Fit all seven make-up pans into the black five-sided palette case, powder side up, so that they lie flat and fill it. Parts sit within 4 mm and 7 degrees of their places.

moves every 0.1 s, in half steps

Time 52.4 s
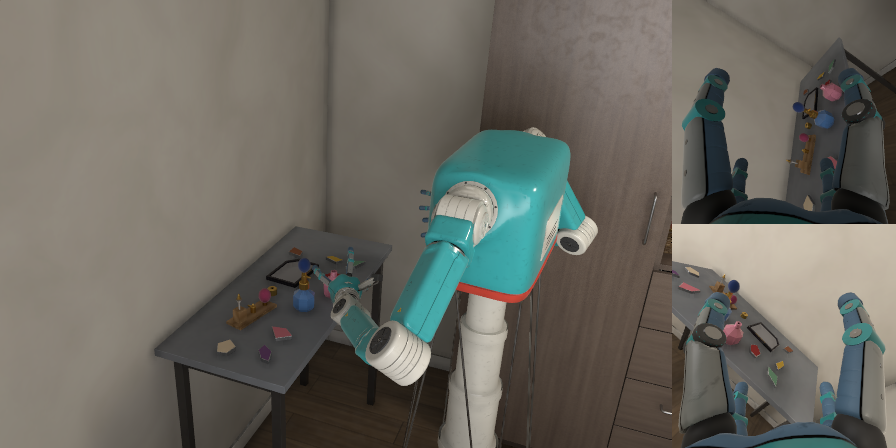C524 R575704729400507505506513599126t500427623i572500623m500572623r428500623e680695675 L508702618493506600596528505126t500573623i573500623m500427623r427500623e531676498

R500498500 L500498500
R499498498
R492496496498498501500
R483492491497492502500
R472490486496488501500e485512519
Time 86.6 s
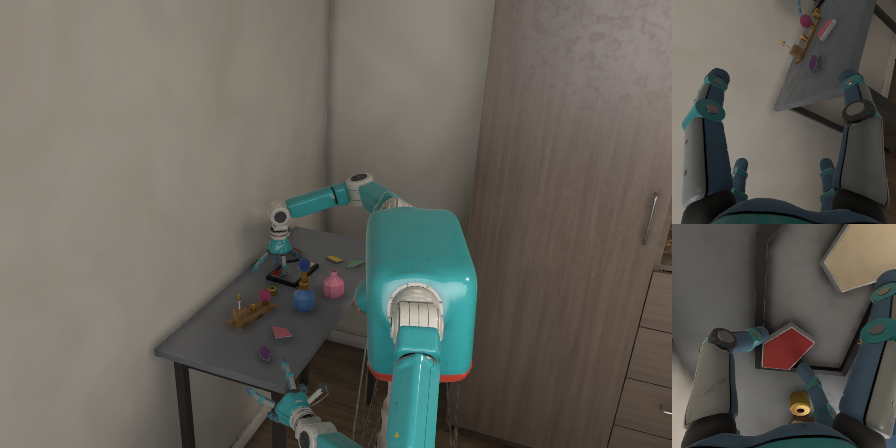C524 R456765742500600499541499409047t500470623i596500609m500530623r404500608e525694752 L468755570451506587584527546126t500573623i573500623m500427623r427500623e535725469

R501458494501506502500
R502446486501516502500t500496500m500504500
R504438472500528500500m500505500
R504434462500540500500t500496500m500504500
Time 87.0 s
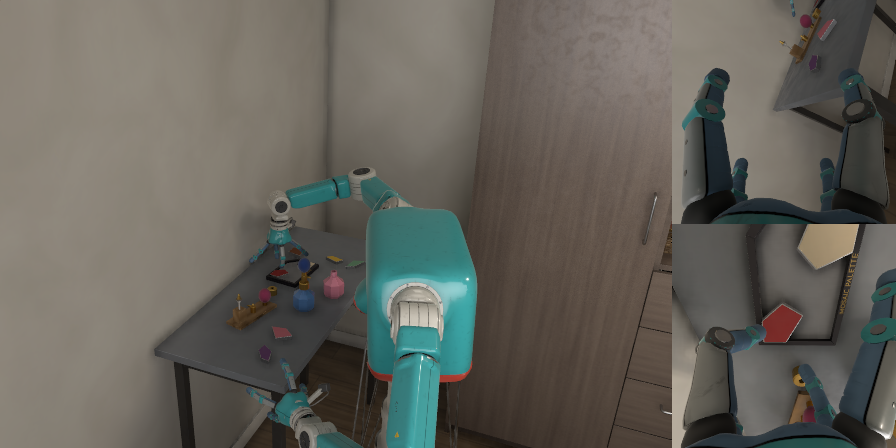C524 R456755739499600500530500405052t500467623i596500609m500532623r404500608e526689753 L468755570451506587584527546126t500573623i573500623m500427623r427500623e535725469

R503430452500548500500e494470499
R504428446499550498500e494470499
R506428445499550498500
R506428442500552500500
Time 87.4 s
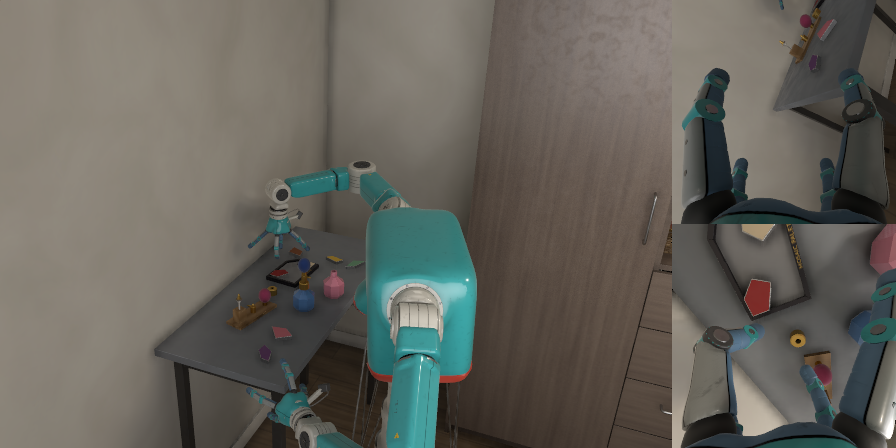C524 R457738726500600500489500401056t500465623i596500608m500534623r404500609e525683753 L468755570451506587584527546126t500573623i573500623m500427623r427500623e535725469

R505428438500554500500
R506434432497554500500
R507446424498556501500
R509458413500560500500
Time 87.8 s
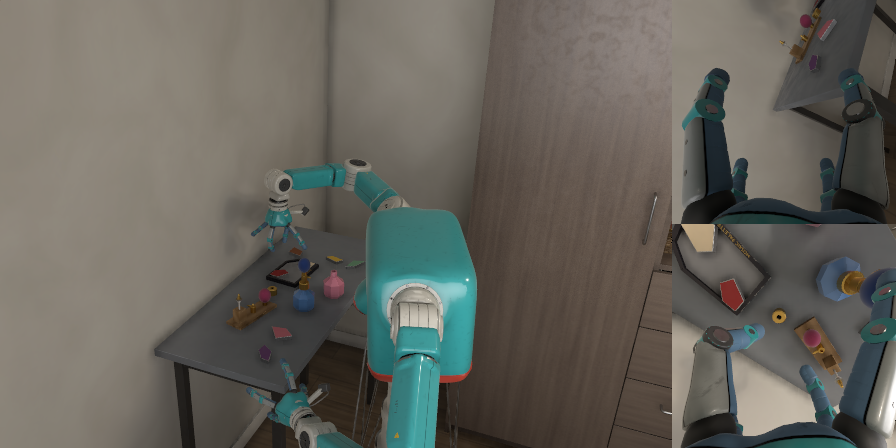C524 R459725710499600500450500414056t500465623i596500608m500534623r404500609e520680751 L468755570451506587584527546126t500573623i573500623m500427623r427500623e535725469

R509474403499562498500
R510492394499562498500
R512514390500556500500
R512532390498548501500
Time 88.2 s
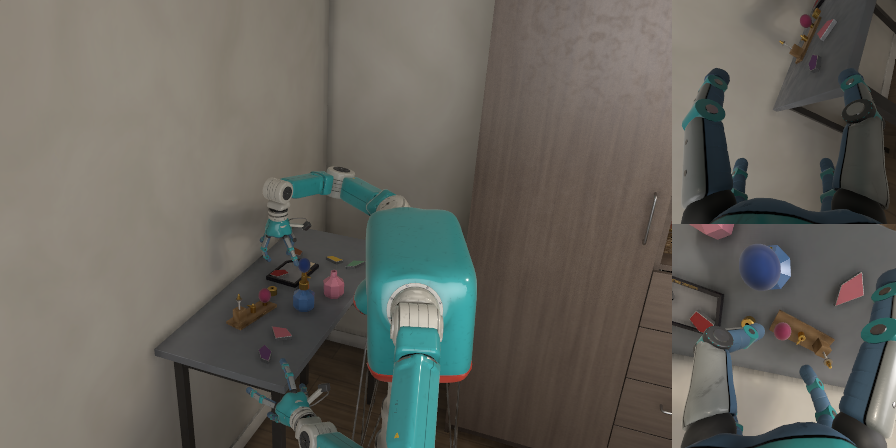C524 R461726687500600501418500442056t500465623i596500608m500534623r404500609e506685744 L468755570451506587584527546126t500573623i573500623m500427623r427500623e535725469

R510556401498538501500
R508574416500528500500
R508586426499520498500
R508590428498516501500
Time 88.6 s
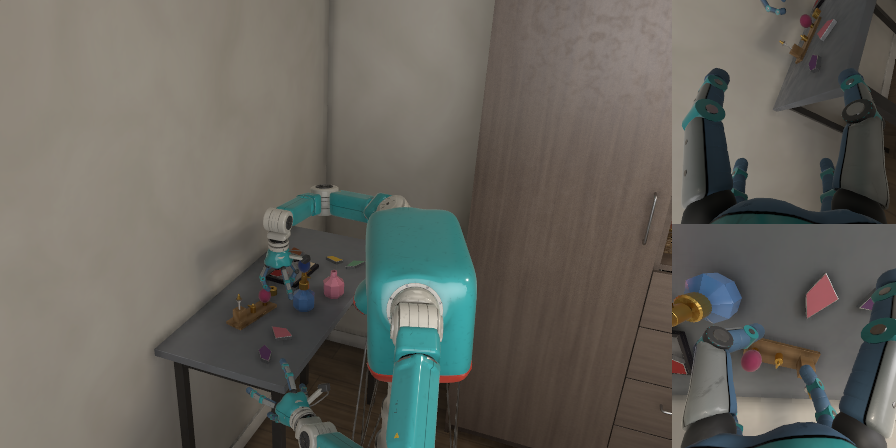C524 R462740671501600500409501458056t500465623i596500608m500534623r404500609e494696734 L468755570451506587584527546126t500573623i573500623m500427623r427500623e535725469

R507588434498512501500
R508580441500508500500
R508566451500504500500
R507552460
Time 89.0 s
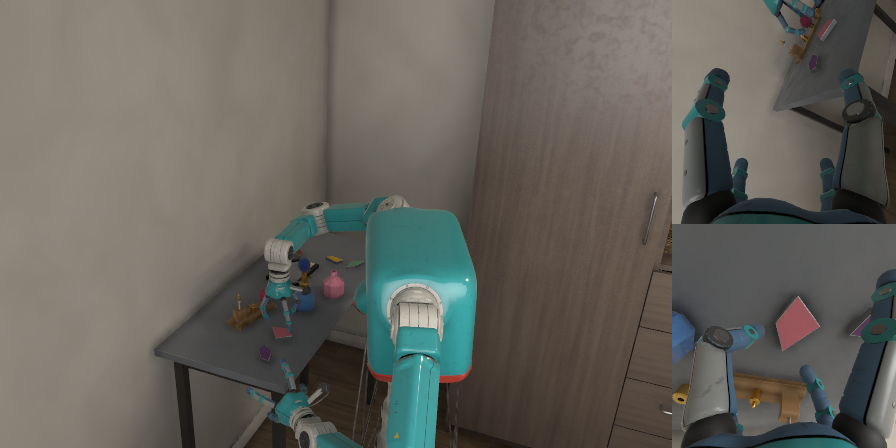C524 R463758658501600500407501464056t500465623i596500608m500534623r404500609e489709725 L468755570451506587584527546126t500573623i573500623m500427623r427500623e535725469

R504536472e493520478
R502522483e495510486
R501510492
hold
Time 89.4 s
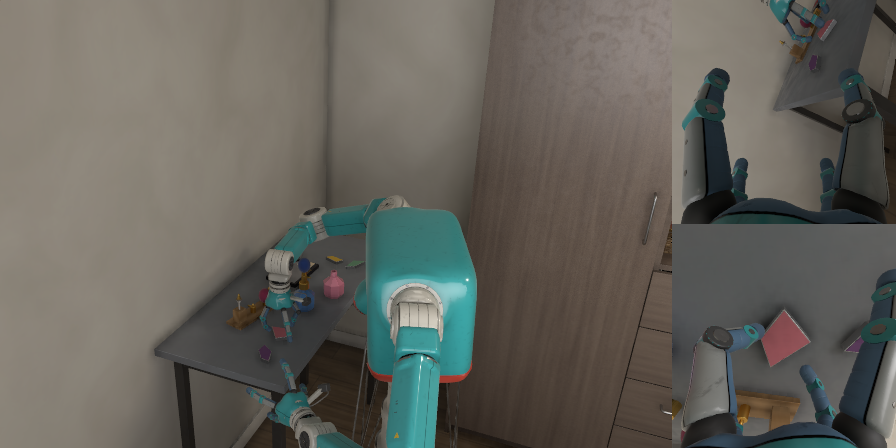C524 R464765654501600500407501464056t500465623i596500608m500534623r404500609e488712721 L468755570451506587584527546126t500573623i573500623m500427623r427500623e535725469

hold
hold
R504506502
R506516501
R504518502
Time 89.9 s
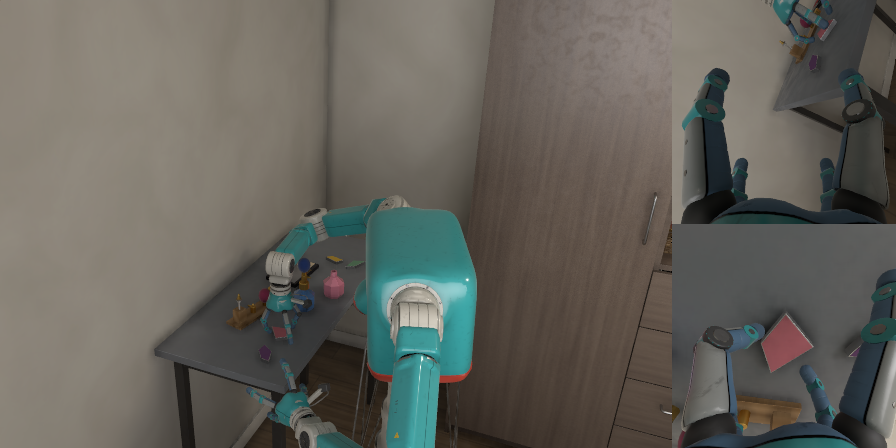C524 R465767654501600500407501464056t500465623i596500608m500534623r404500609e489713721 L468755570451506587584527546126t500573623i573500623m500427623r427500623e535725469

R501514502t500504500m500495500
R500510500t500505500m500494500
R502508499t500505500
Rt500505500m500494500
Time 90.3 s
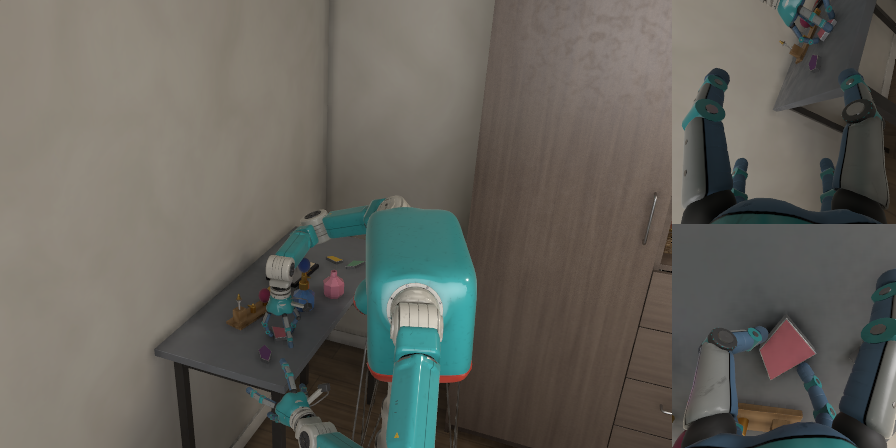C524 R464770654501600500407501464046t500470623i596500608m500529623r404500609e489715721 L468755570451506587584527546126t500573623i573500623m500427623r427500623e535725469

Rt500505500m500494500
Rt500505500m500494500
Rt500502499m500496498
Rt500504498i497500503m500493497r502500502
Ri496500504r504500503
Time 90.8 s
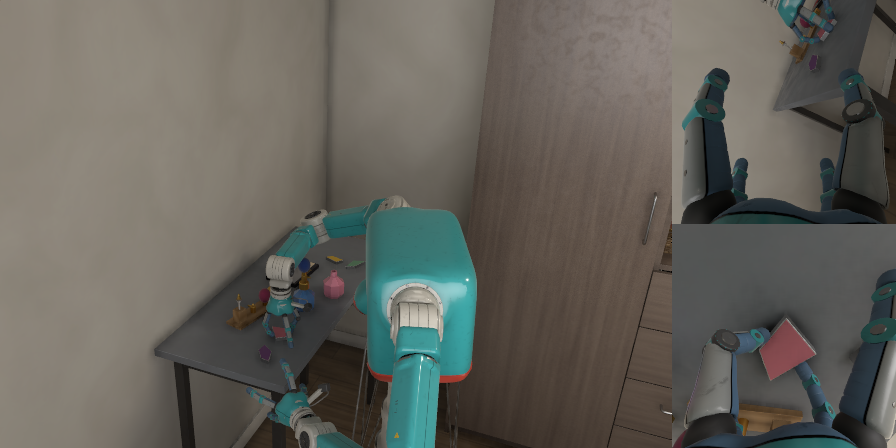C524 R465770654500600500407500464042t500472623i596500609m500527623r404500609e489715721 L468755570451506587584527546126t500573623i573500623m500427623r427500623e535725469

Rt500506499i495500504m500492498r505500504
Rt500506499i495500504e491476502
Rr505500504e482454503
Ri496500503r505500504e478446501
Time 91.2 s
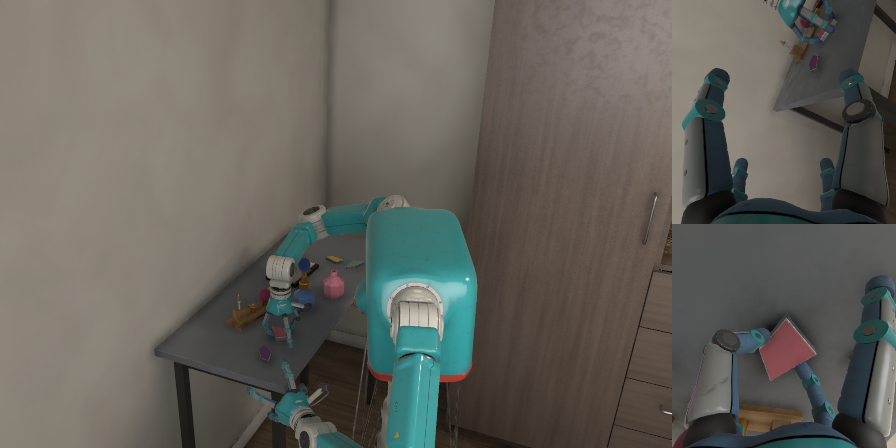C524 R464770654500600500407500464041t500473623i590500613m500527624r409500613e487710721 L468755570451506587584527546126t500573623i573500623m500427623r427500623e535725469

Re479446499
Re482446499
hold
Ri498500501r500500499
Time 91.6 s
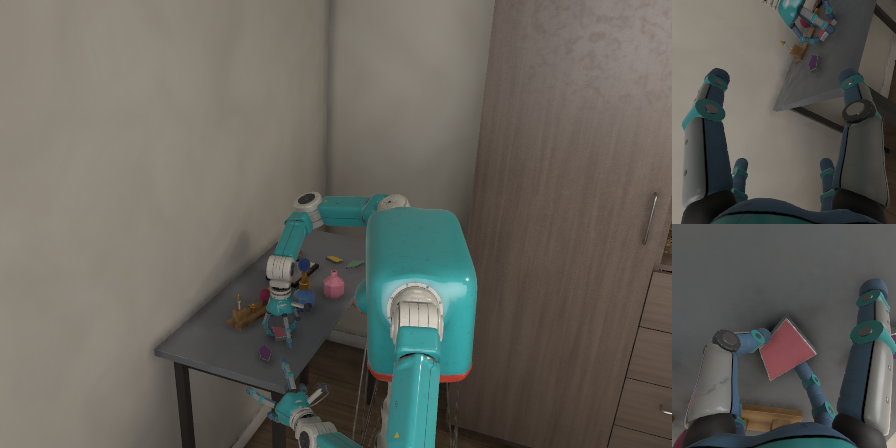C524 R465770654500600500406500465041t500473623i588500615m500527624r413500616e484700721 L468755570451506587584527546126t500573623i573500623m500427623r427500623e535725469

hold
hold
R500486500i498500501r502500501
R498472504
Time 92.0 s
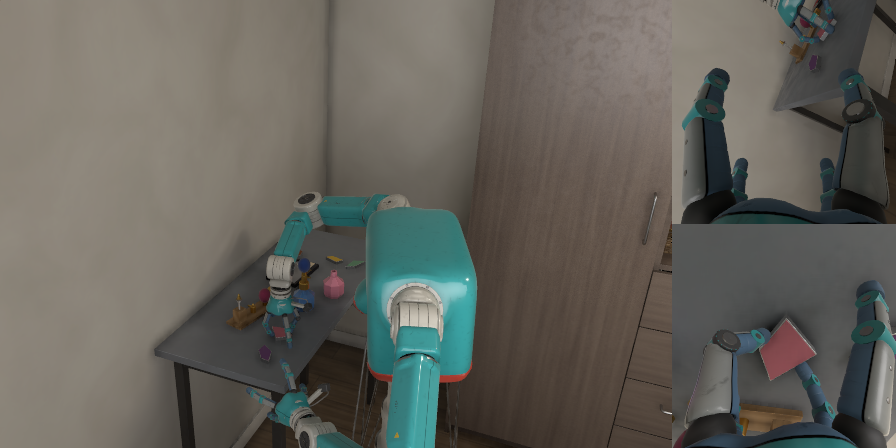C524 R465769654501600500406501465041t500473623i585500617m500527624r413500615e484700721 L468755570451506587584527546126t500573623i573500623m500427623r427500623e535725469

R489456516500496500500
R479446529500490500500
R465438547500486500500
R456436564500482500500
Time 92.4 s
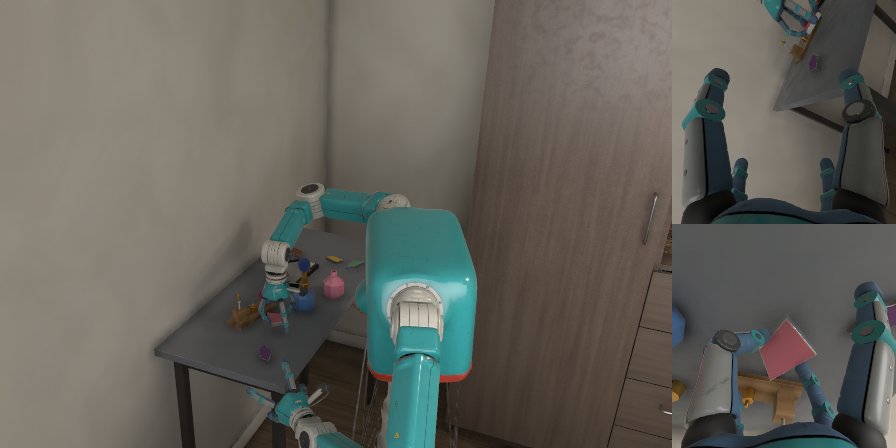C524 R460758660501600500409501459041t500473623i584500617m500527624r415500617e486692726 L468755570451506587584527546126t500573623i573500623m500427623r427500623e535725469

R450442579500478500500e529452538
R450454586502476499500e531458537
R455466592500472500500e535472536
R461478598500470500500e538480536
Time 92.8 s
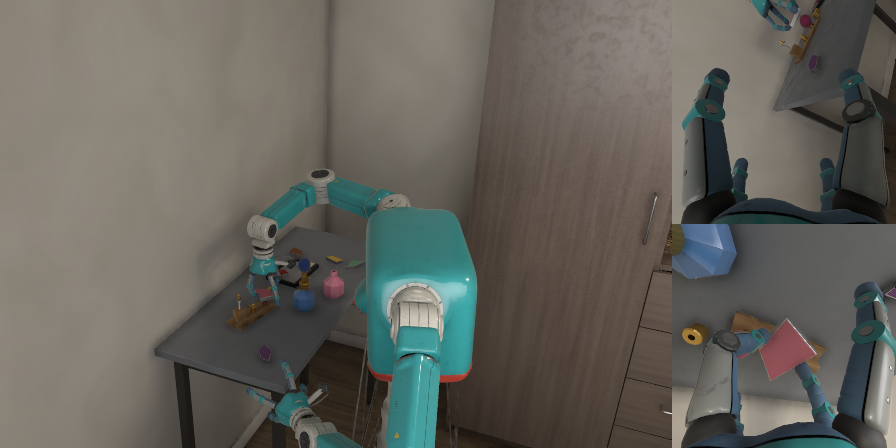C524 R449748678501600500418500443041t500473623i584500617m500527624r415500617e493684734 L468755570451506587584527546126t500573623i573500623m500427623r427500623e535725470

R475486605501470502500
R490496606503468500500
R508508605502468499500
R523520603500470500500
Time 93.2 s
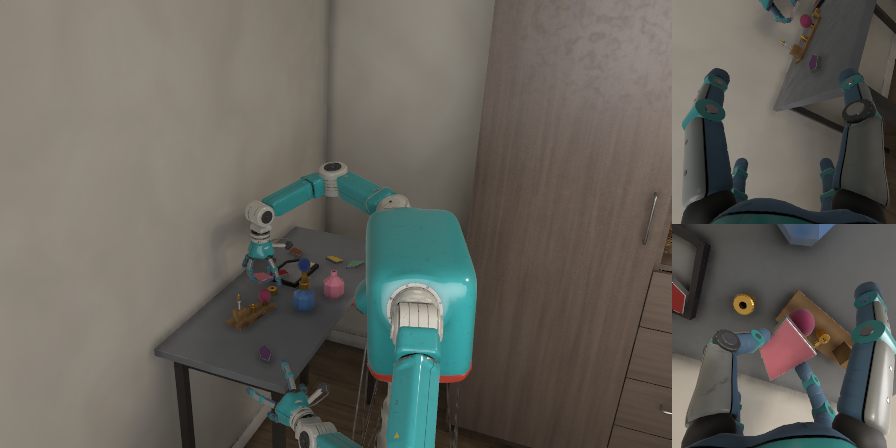C524 R446747698500600500431500428041t500473623i584500617m500527624r415500617e503681743 L468755570451506587584527546126t500573623i573500623m500427623r427500623e535725469

R537528598500472500500
R548532592500472500500
R556536586500474500500
R556536580501476502500
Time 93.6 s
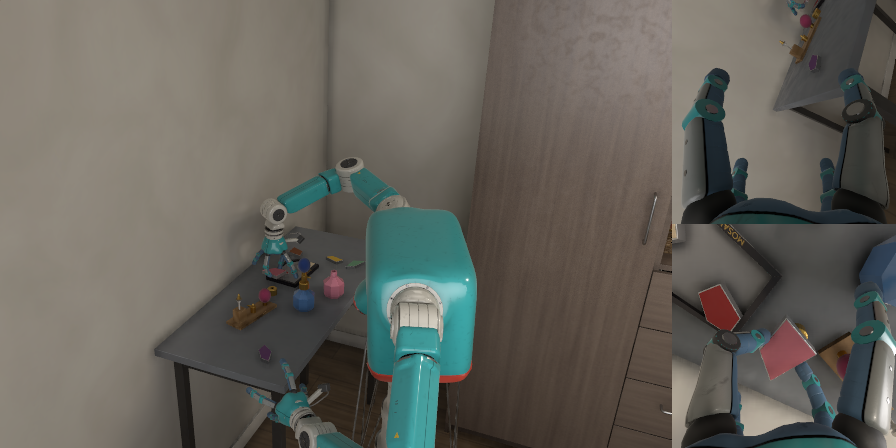C524 R456755722500600500450500414041t500473623i584500617m500527624r415500617e518679750 L468755570451506587585527546126t500573623i573500623m500427623r427500623e535725469

R551530567500478500500
R542524551502484499500
R528518537502490499500
R518510524500492500500
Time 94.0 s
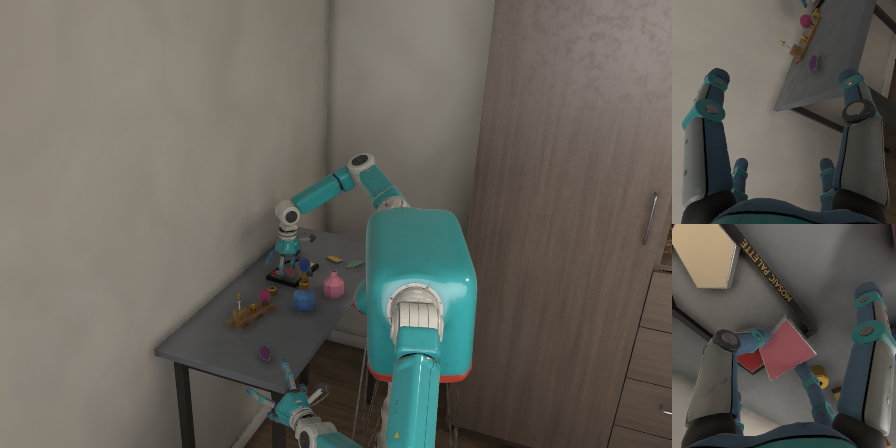C524 R465761733500600500460500408041t500473623i584500617m500527624r415500617e527677753 L468755570451506587584527546126t500573623i573500623m500427623r427500623e535725469

R511504511
hold
hold
hold
hold
